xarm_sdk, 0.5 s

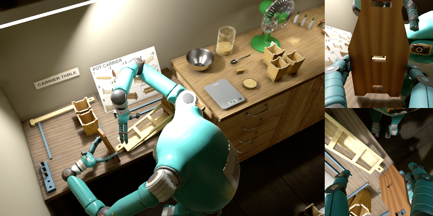R 337 -34 218, -5 -2 -100, -14 99 -1, 126, tips 0 -75 145, 12 74 146, -12 74 147. L 436 31 114, -56 -82 13, -82 57 1, 119, tips 0 68 146, 12 -68 147, -12 -68 147. Base. Camera -124 805 1443, 20 -63 -75, -96 -28 -2
right.set_servo_cartesian([337.3, -33.7, 217.7, -179.6, -3.1, -171.7])
right.set_gripper_position(850)
right.move_thumb(0.0, -75.5, 145.1)
right.move_index(11.5, 74.3, 146.4)
right.move_middle(-11.5, 74.0, 146.7)
left.set_servo_cartesian([436.0, 30.9, 113.8, 5.4, -82.6, 50.1])
left.set_gripper_position(802)
left.move_thumb(0.0, 68.0, 146.2)
left.move_index(11.5, -68.2, 147.2)
left.move_middle(-11.5, -68.0, 147.2)
base.move(0.0, 0.0, 0.0)

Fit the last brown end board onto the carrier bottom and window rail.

right.set_servo_cartesian([357.7, -61.5, 191.2, -179.9, -7.1, -141.6])
right.move_thumb(0.0, -75.0, 145.1)
right.move_index(11.5, 74.2, 146.4)
right.move_middle(-11.5, 73.9, 146.7)
left.set_servo_cartesian([436.0, 30.6, 114.0, 5.6, -82.5, 49.9])
left.set_gripper_position(701)
left.move_thumb(0.0, 37.5, 149.2)
left.move_index(11.5, -44.2, 151.2)
left.move_middle(-11.5, -43.9, 151.2)
